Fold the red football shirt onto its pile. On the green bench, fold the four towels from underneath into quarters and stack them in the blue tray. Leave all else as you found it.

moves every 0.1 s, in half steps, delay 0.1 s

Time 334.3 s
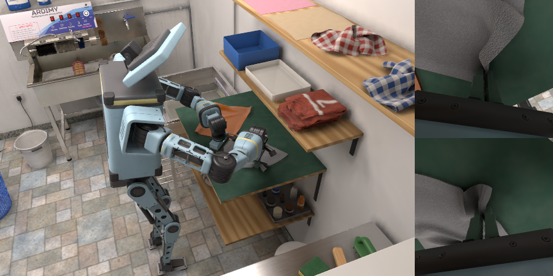C539 R546798553505600508453509412006e501731487 L501798576505600508447509416005e463747640

R522492470500504500500 L497488497
R524496470500504500500
R526498468500504500500 L500498498
R526500468500504500500
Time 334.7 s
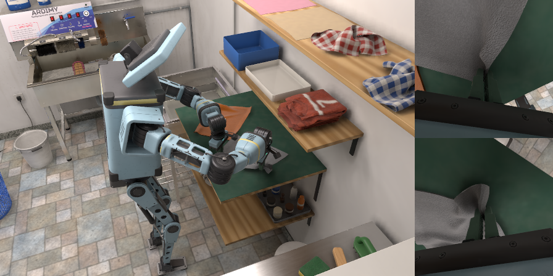C539 R551796547506600508451509413006e500730484 L501796575505600507447509416005e464747640

R526502470500504502500
R521502475
R514502482500502500500
R508500490
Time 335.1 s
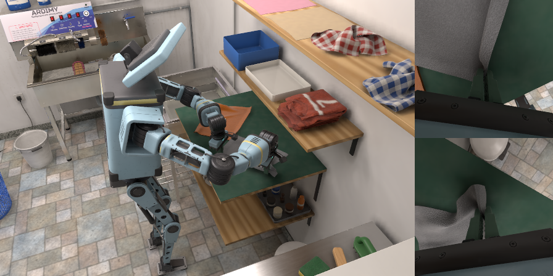C539 R556796541505600508449509415006e500729483 L501796575505600507447509416005e464746640

hold
hold
hold
R497500495500502498500 L498502498500502500500
R493500489500504498500 L497502497
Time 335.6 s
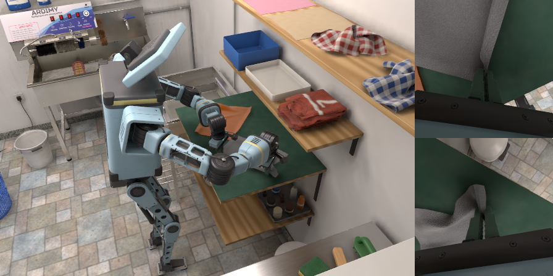C539 R556796540505600508448509415006e500729482 L501796575505600507447509416005e464746640

R489502480501506496500 L495500495500504498500
R484502475503508493500 L494500493502506498500
R482502473503508493500 L496500491502506498500
R484500475501508496500 L496500491502506498500
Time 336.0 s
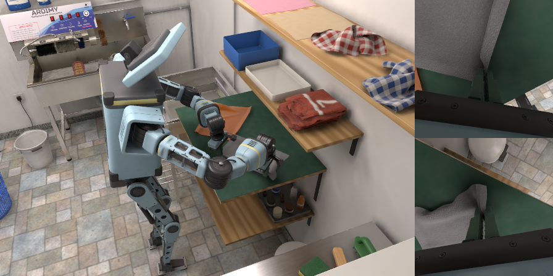C539 R553796536509599509445512417006e497729477 L500796574507599508444510418005e464747639

R487500478501506496500 L497500495502506500500
R490500484502504498500 L497500497500504500500
L498500498500502500500
R500500498500502500500
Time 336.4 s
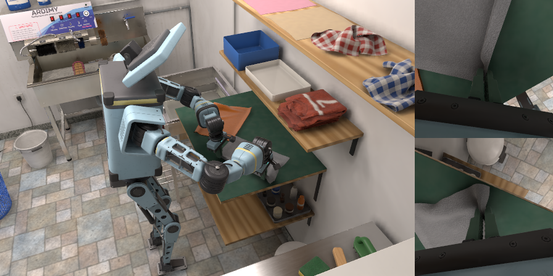C539 R551796532511599509442514420006e493728471 L500796573508599508441511420005e464746638

R500500500 L500502500
hold
hold
R502492502506502501500 L500492502504502499500
R505484505511504502500 L503482505508504498500
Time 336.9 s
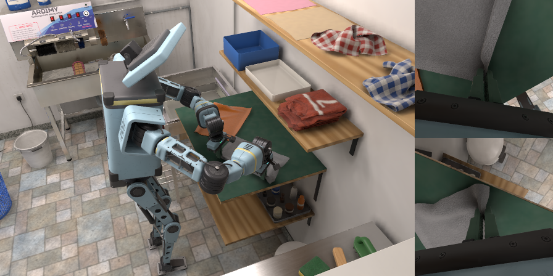C539 R551796532511599509442514420006e493728471 L500796573508599508441511420005e464746638

R508478508512502497500e496488493 L506478509510504498500
R511478512511500493500 L509478512509502496500
R512476516512500491500 L512476516509500494500e513468505
R513478520512500491500 L512476518509500494500e517460511
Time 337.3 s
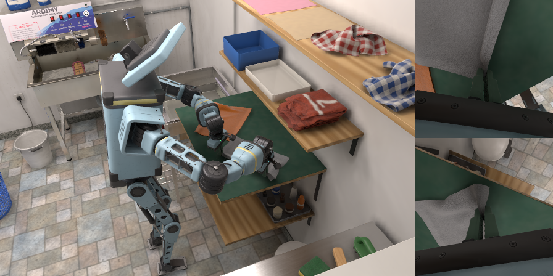C539 R552791534513598517441522422006e492727469 L501792574511598514440518422005e465743637

R517476523512500491500 L517476523507500494500e513466511
R522476526512500491500 L520476526507500496500e509476512
R525480531512500489500 L521482530505500497500
R526484535514500489500 L524486534503500497500
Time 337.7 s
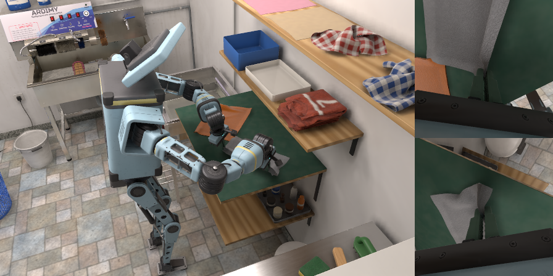C539 R556786538520595526443533425006e492726469 L505786579515597519441524423005e468736640

R529488537514500489500 L529488537503500497500
R529494537512500491500 L529492537
R529500539509500494500 L529500537
R529504539 L529506537502502500500
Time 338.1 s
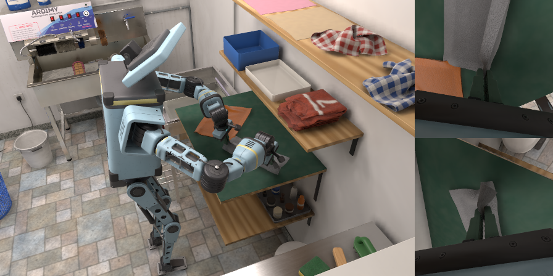C539 R562784546526590535446544428006e494728472 L511784586516596521442527423005e469734644

R529512539502502498500 L526512535
R529514537 L526516533
R524520532 L524520532
R521522528 L523522528
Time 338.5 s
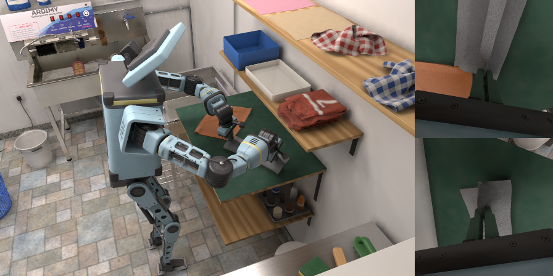C539 R568786554528589537446546430006e498730480 L517786594516596521441527424005e468734648

R518524525498500500500 L519524522
R517524521 L515526519
R514524515497500503500 L512526516
R511526512 L509524512
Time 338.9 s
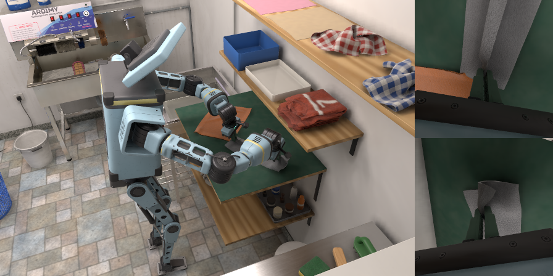C539 R572791560528589536446545429006e501733488 L521791599516596521441527424005e467735650

R508522510498500500500 L508522510
R506520507498500500500 L506520507
R503510503498500500500 L503512503
R500504502
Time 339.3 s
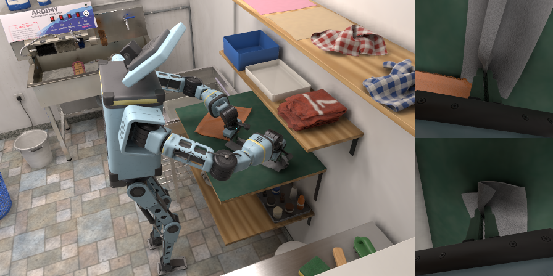C539 R574796562526590534445543428006e502735494 L523796601517596521441527424005e467737650

L496506501
hold
hold
R497496497e501490496 L495500497
R497494495e500490492 L492496492
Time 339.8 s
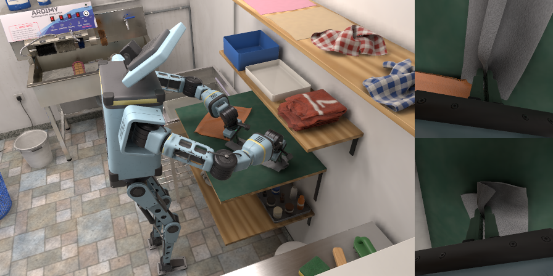C539 R574796562526590534445543428006e503735494 L523796602517596522441528424005e467737650

R496494493500500500500 L489498488
R494502493500500502512 L490502490500500500514
R499496494500500500500 L494498493
R500496498500500500522 L498498498500500500518
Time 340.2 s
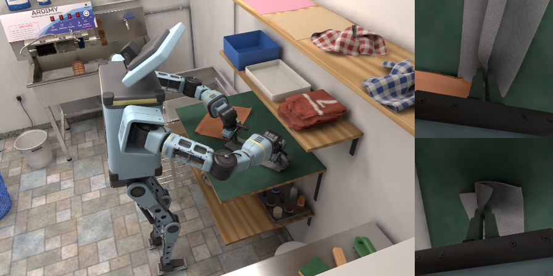C539 R573796561526591534445542428010e502734492 L521795600517596521441527424014e467737650

R500492500 L500494498
R500492500500500500515 L500494500500500500514
R500492500 L500494500
R498494500 L500496500
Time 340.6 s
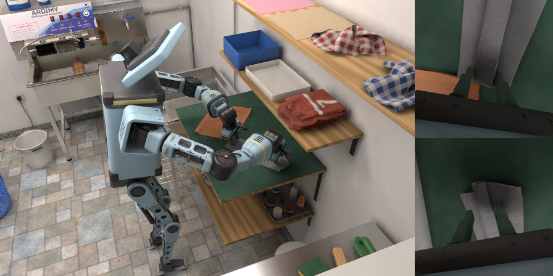C539 R573794560526591534445543428046e502733492 L521795599517596521441527424046e467737650

hold
hold
hold
R500504502 L500504500
R502508502 L500508502
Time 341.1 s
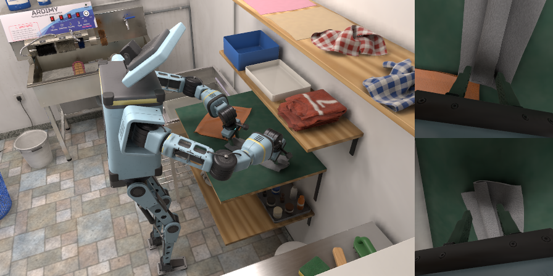C539 R573793561526591534445542428046e502733491 L521794599517596521441527424046e467737650

R506506507 L504508507
R509502514 L509502512
R512500518 L511500514
R512500518 L511500514
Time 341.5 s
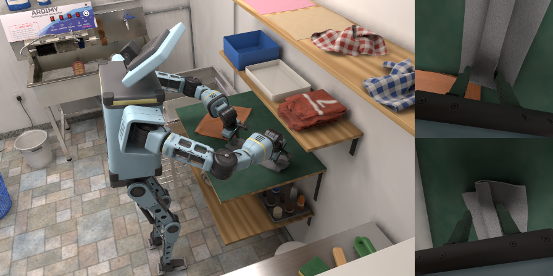C539 R574794562526591534445542428046e503733494 L522795601517596522441527424046e467737650

R512500516 L511500514
R514500515 L512500516
R514500517 L511500514e503490505
R512498518 L511500514
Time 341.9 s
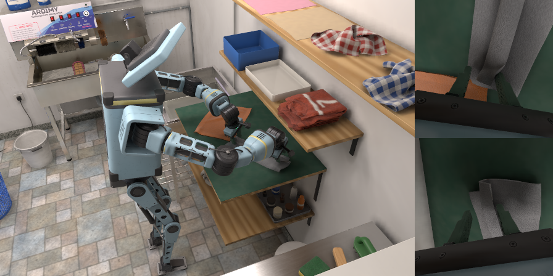C539 R577794566526591534445542428046e504733499 L524795604517596521441527424046e466737652

R512498518 L511500514
R512500516 L511500514
hold
hold
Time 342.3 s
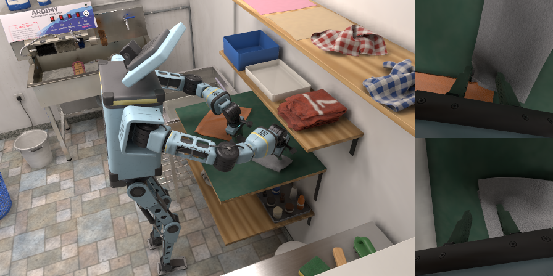C539 R580794569526591534445542428046e505733505 L527795607517596521441527424046e467735653

L500500500
hold
R500498500500500500503 L500498502500500500509
R500486502504504499500 L503486505
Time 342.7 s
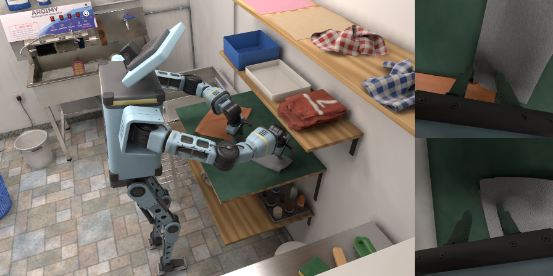C539 R580794570526591534445542428046e505733505 L527795607517596521441527424046e467735653

R502472500510510498500 L505470511500500500504
R499474496513518501500 L493464524501508504500
R498486490510524508504 L479466535501518506500
R496494491509528512500 L473470543500526508500
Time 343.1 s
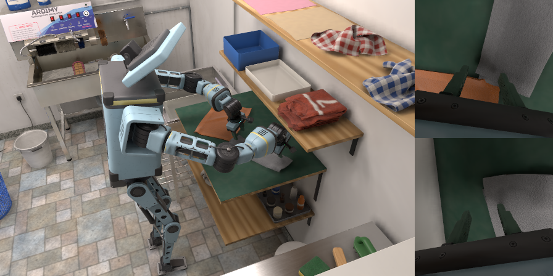C539 R580790569529588537440547435049e505732501 L527790610516596521439527425057e467733656

R498496490509530512500 L471472545500528508500
R498498490509528512500 L469474546500528510500
R496498491509528512504 L467476546500528510497
R496498491509528512500e500494490 L471482552500528508500
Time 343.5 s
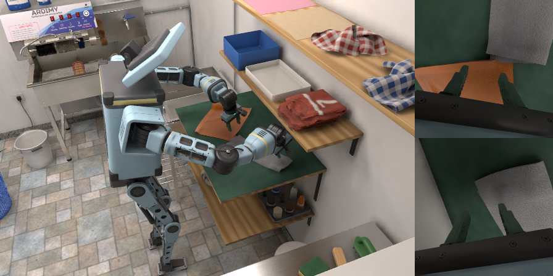C539 R579789567528589537424544453053e504733499 L521784620515597518424523439057e464730669

R497498488507528513500 L474488557499528504500
R499496488507530513500 L477494561500530502500
R496498491509530512503 L477498563500530502500e463486562
R496500491507528513500 L478500564501528504500
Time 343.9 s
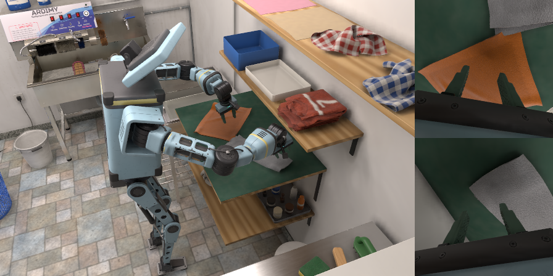C539 R579788565528589536412538474057e504732497 L515780632515598515412520457054e457728682

R498500490507528513500 L478498566500528502500
R500502490505530513500 L479500568500530502500
R498502490505530511500 L479500568500530502500
R498502490505530511500 L478500566500530502500
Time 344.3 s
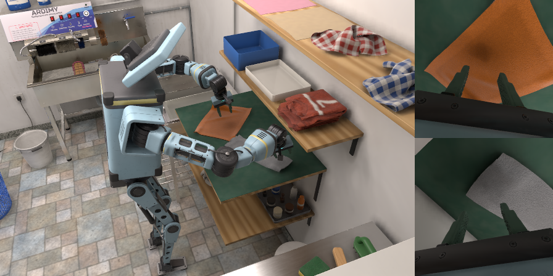C539 R578789563527590535405530496060e504732496 L510780646516598512404518478054e448726695

R497504488503530514500 L478500566500530502500
R497504488503528514500 L480502566498530502500
R498502490505528513503 L480502568498528502500
R498502490505530513500 L481504570500528502500
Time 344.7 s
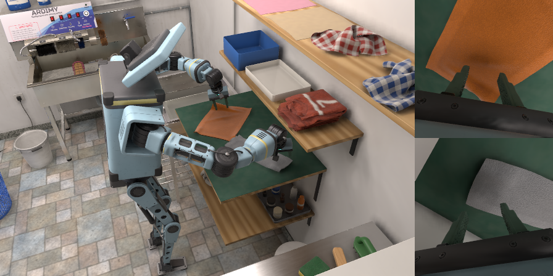C539 R578789560526591532404521518060e504733495 L505780661517598507401517500054e436724705

R498502490503530512500 L481506570502528502500
R498502490503530512500 L483510571503528503500e457486526
R498504492505528513500 L486512573503526505500
R500504490505528513500 L487512577503526505500
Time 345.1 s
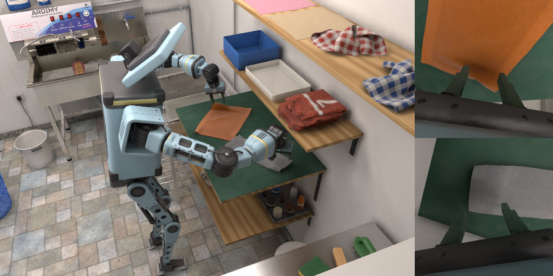C539 R577789558524593529409511540063e504733495 L501782676516599505403515521054e426722711

R498502490505528511500 L486512573503526503500
R498502492502524510500 L489510560503522503500
R499502494502518508500e502492502 L491508543502514502500
L495504522502508502500
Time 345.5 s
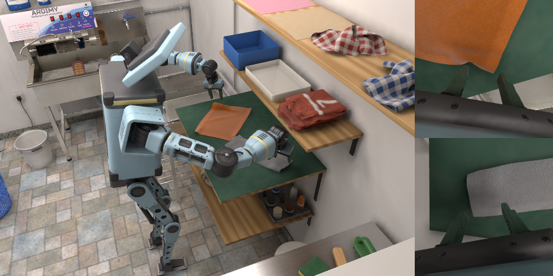C539 R577790556521594527418502558063e504733496 L499784691514599504408511538054e419721715

hold
L500500500500500500500
hold
hold
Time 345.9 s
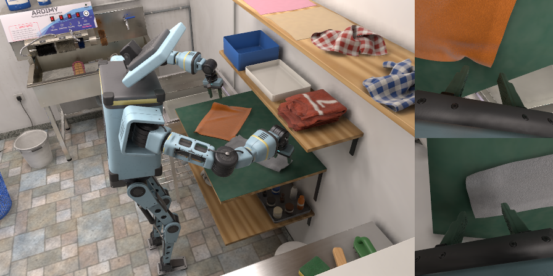C539 R577790556521594527421500561063e504732496 L498785694513599504410510542054e418721715

R500502502498500502500
R500508500495502507500
R502514502492502512500
R504516501490502512503
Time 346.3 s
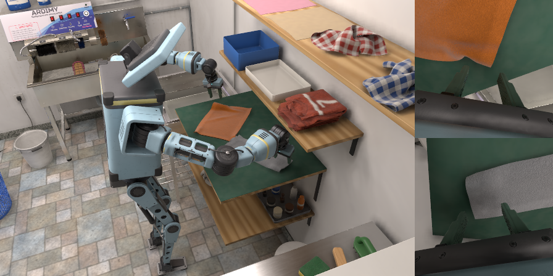C539 R577791556519595526421499561063e504732497 L498785694513599504410511542054e418721715

R502518502491502514500
R502520500491504514500
R502520502490504512500
R502520502490502510500
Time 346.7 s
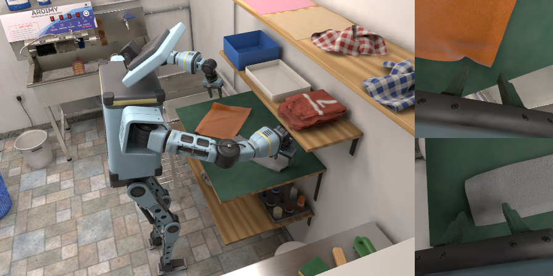C539 R577795556509598519423495563066e506731508 L498785694513599504410511542054e418721715

R500522500
R500522500498500502500
R500514498
hold
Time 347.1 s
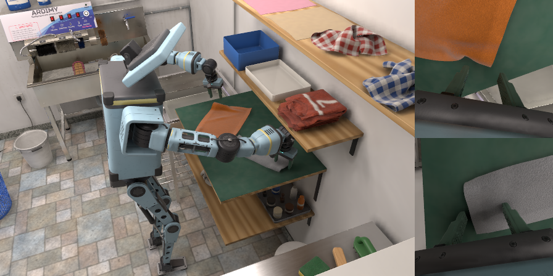C539 R578800556504599515423493564066e507732516 L498785694513599504410511542054e418721715

hold
hold
R498504500500500500494
R497504503500500500488
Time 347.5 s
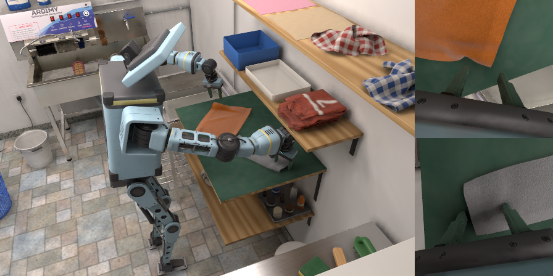C539 R578800556504599515423493564066e507732516 L498785694513599504410511542054e418721715

R495504505500500500500
R497504503500500500493 L502500500
R495504503500500502500
R497502503500500502494
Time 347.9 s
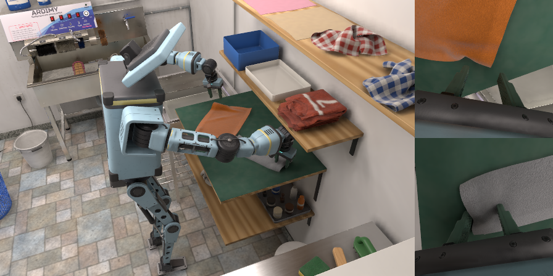C539 R576800557503599516423492564047e507732516 L498785694513599504410511542054e418721715

R495504503
R495504503502500500494
R493504504502500502500
R495504503503500503494
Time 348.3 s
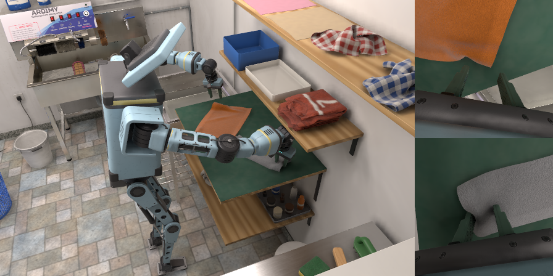C539 R575800558502599517423491563035e507732515 L498785694513599504410511542054e418721715

R493504506
R495502503500500502494
R493504504503500503500
R495504503503498505494
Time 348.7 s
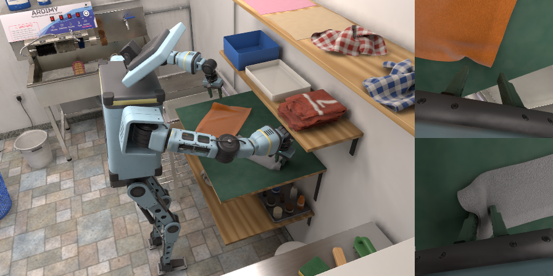C539 R574799559500598518424488563024e507733515 L498785694513599504410511542054e418721715

R495504505503498505500
R495504503505500505491
R493504506503500503491
R493504504500500502495
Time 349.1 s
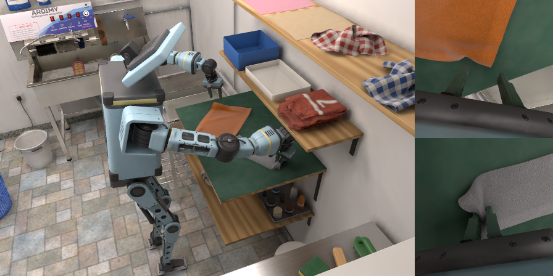C539 R573799560496598522424483562010e507733517 L498785694513599504410511542054e418721715

R493504504500500500495
R496506501
hold
hold
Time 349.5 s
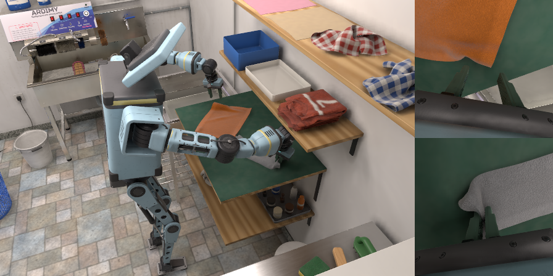C539 R573799561496598522424483563007e507733516 L498785694513599504410511542054e418721715

R497502503502500498500
R495496503505500493500
R493488506508502488500
R490482508509504486500
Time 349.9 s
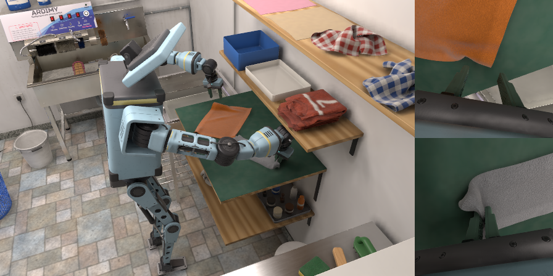C539 R572799561500597524423485562006e506734512 L498785694513599504410511542054e418721715

R486474511509502484500
R484472512506500482500
R486476511505500485500
R488482509506500488500e495492468
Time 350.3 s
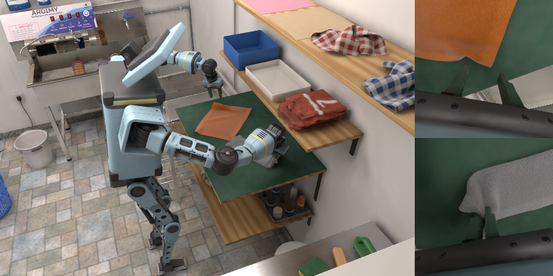C539 R569793564512595529423491563006e504735500 L498785694514599504410511542054e418721715

R493490504e498492482
hold
hold
hold
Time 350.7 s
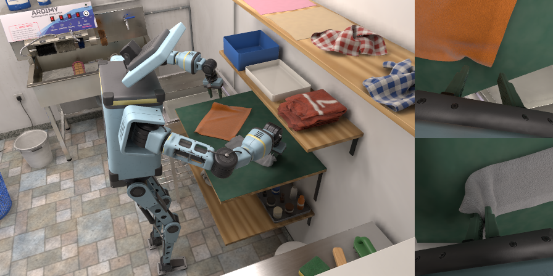C539 R568791564516594530422493563006e503734496 L498785694513599504410511542054e418721715

hold
R493492506501500496500
R484484512501500494500
R474476520502502489500
R467470526503502487500
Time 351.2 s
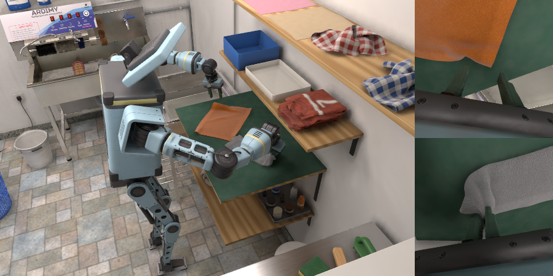C539 R566789566518593531422494563006e503734494 L498785694513599504410511542054e418721715

R461472529500500490500
R460474530494500493500
R458478532492500494500
R460482532491500496500
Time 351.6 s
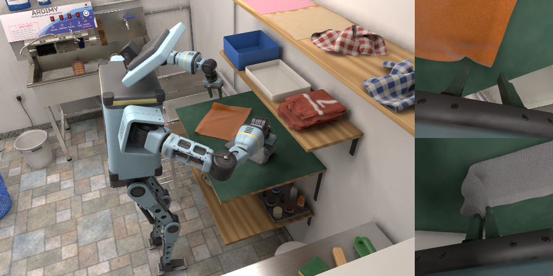C539 R558783572525592530423500563006e502733491 L498785694513599504410511542054e418721715

R467486526493500497500
R476488520495500497500
R488494509
hold
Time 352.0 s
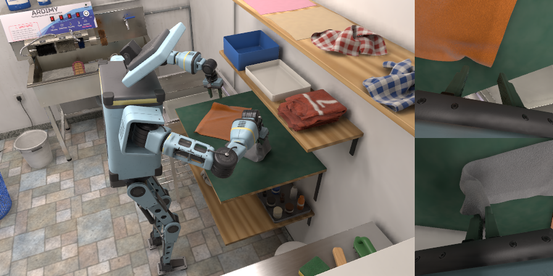C539 R551780577528593526423505563006e503732494 L498785694513599504410511542054e418721715

hold
hold
hold
R492502508499498504500
R483504514498498511500
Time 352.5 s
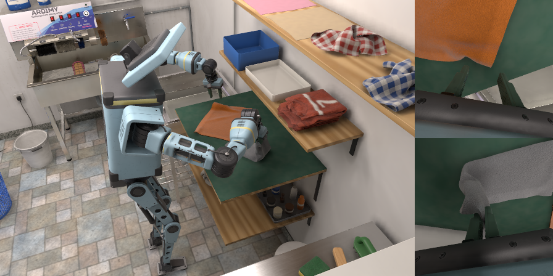C539 R551780578527593526423505563006e503732494 L498785694513599504410511542054e418721715

R472506523499498515500
R467508528498498519500
R464512531499498521500
R464512531499498523500
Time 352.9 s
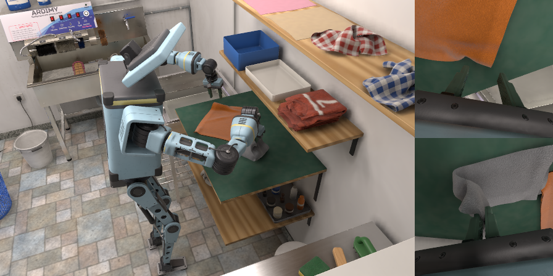C539 R544781583515596525421496562006e504732499 L498785694513599504410511542054e418721715

R465514528497496521500
R469516527495496522500
R471522525492498520500
R470526523490498521500
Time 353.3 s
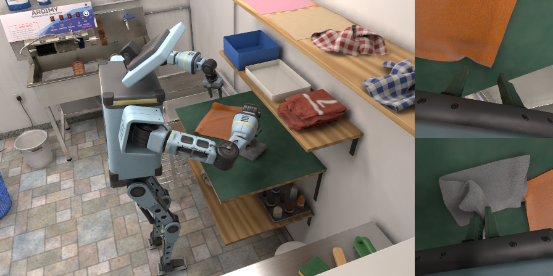C539 R537784589499597522422486560006e505734506 L498785694513599504410511542054e418721715

R470528523490498521500e503504542
R472528523492498520500e501504541
R479526517495498515500
R484522512498498511500
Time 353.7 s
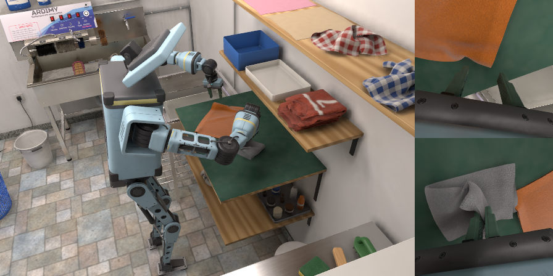C539 R531791594485598516423478560006e506735516 L498785694513599504410511542054e418721715

R491516504499500506500
hold
R500500500
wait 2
R497500497
